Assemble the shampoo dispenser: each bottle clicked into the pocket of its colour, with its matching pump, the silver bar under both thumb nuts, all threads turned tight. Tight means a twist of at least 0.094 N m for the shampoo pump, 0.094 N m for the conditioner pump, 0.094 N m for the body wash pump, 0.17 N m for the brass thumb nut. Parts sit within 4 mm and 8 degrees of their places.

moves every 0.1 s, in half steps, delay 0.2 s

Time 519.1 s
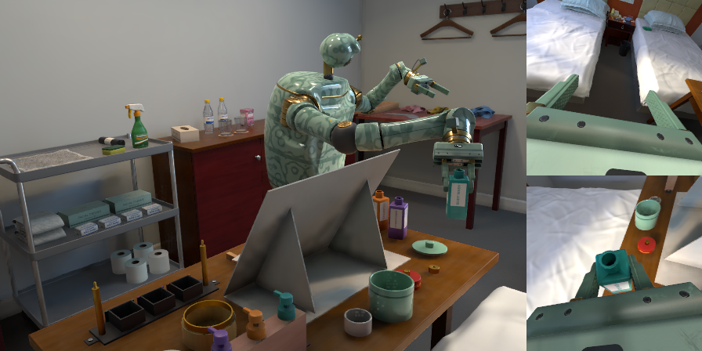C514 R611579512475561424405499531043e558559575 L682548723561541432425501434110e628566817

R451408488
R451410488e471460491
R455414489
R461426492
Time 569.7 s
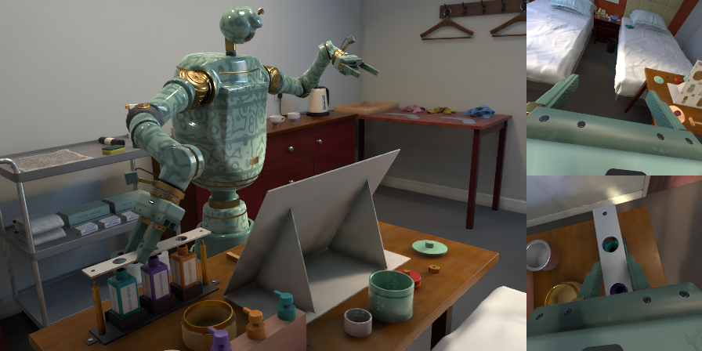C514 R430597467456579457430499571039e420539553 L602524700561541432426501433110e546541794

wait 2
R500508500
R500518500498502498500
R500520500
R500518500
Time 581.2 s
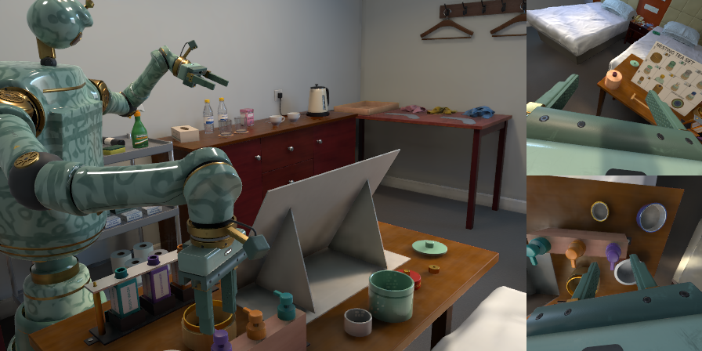C514 R478594406499600501453500412050e409542428 L465524634587541473470501405110e370541686

hold
R500512500
R500528500
R500548502500502500500
R502558502
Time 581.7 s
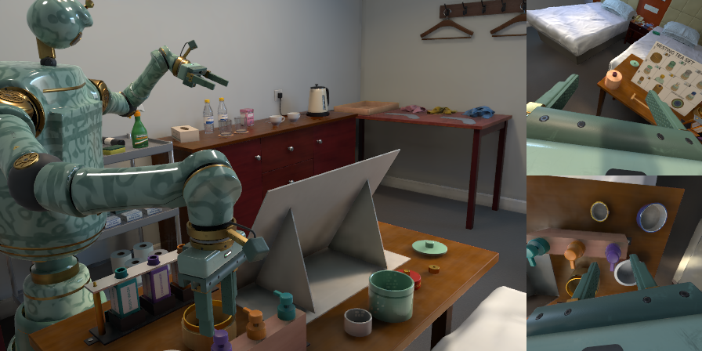C514 R477596406500600500453500412050e409543428 L465524634587541473470501405110e370541686

R502548502
R500530502
R500512500
hold
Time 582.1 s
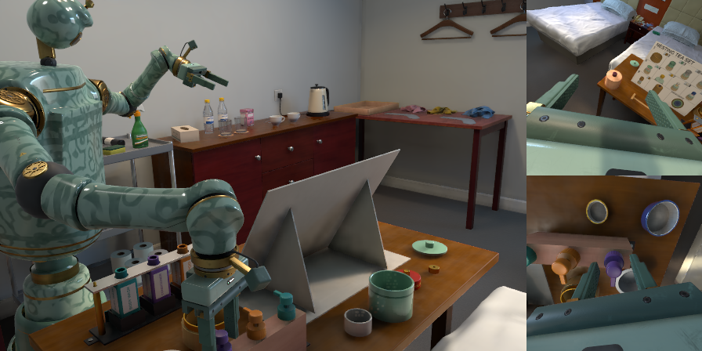C514 R478607406499600500452500412050e410547430 L465524634587541473470501405110e370541686

hold
R498500500500500500478
R498500500
hold
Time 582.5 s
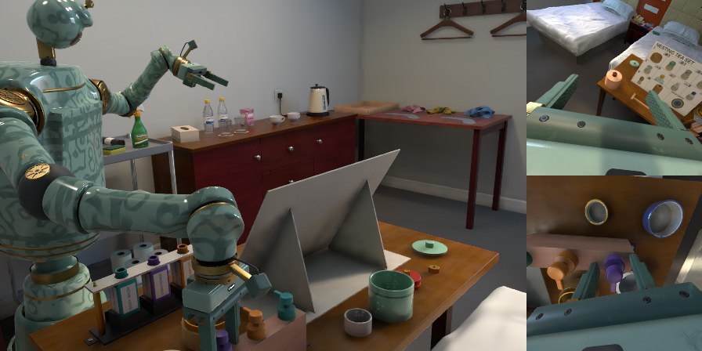C514 R478608406500600500452500412050e410548430 L465524634587541473470501405110e370541686

hold
hold
R500498500500500500495
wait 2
R500486502
R500470500
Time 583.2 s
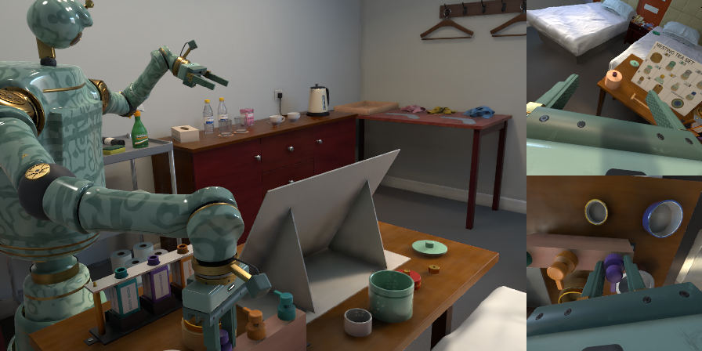C514 R478608406500600500452500412031e410548430 L465524634587541473470501405110e370541686

R498444500
R500422500
R498406500
R497404508
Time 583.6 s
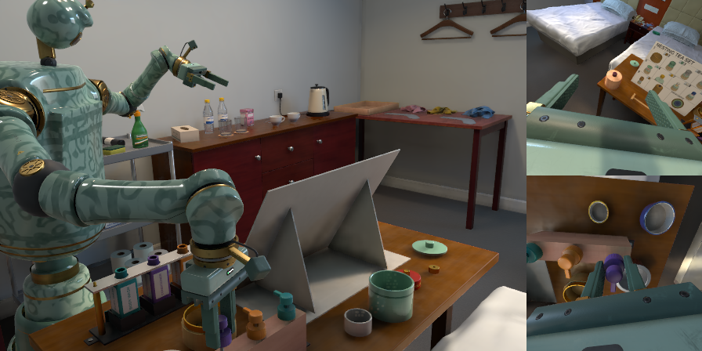C514 R478600406500600500452500412031e409546429 L465524634587541473470501405110e370541686

R483420532500496500500e476470476
R466444557500492500500e453480464
R451466575502488500500
R446482584502488502500
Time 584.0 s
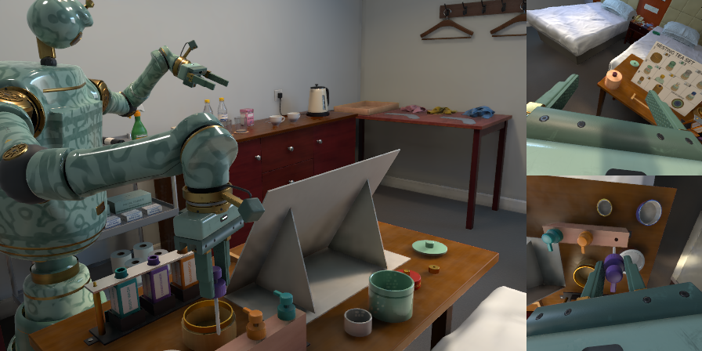C514 R477583409500600500453500412031e407539425 L465524634587541473470501405110e370541686

R445486590502488502500
R447488589504486503500
R447488589504486503500
R447488591502488500500
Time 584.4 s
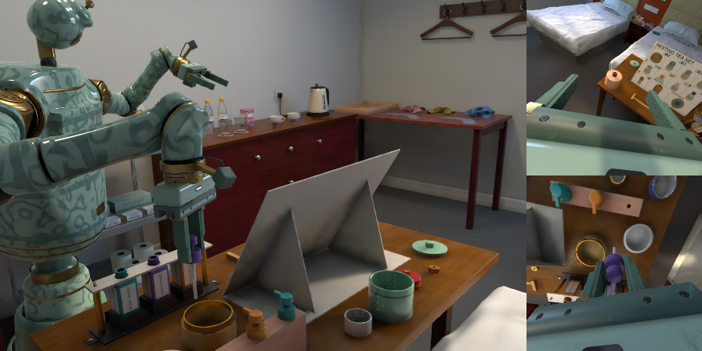C514 R464577428501600499462499408031e395536418 L465524634587541473470501405110e370541686

R447486591502488500500
R447486591502488502500
R447488589502488502500
R447488591502486500500
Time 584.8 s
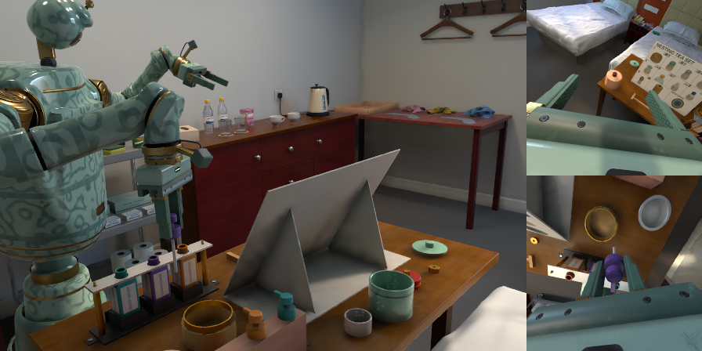C514 R453574447501600499471500404031e389534415 L465524634587541473470501405110e370541686

R447488589502486500500
R450492585502488502500
R461510567502492502500
R474528546502494500500
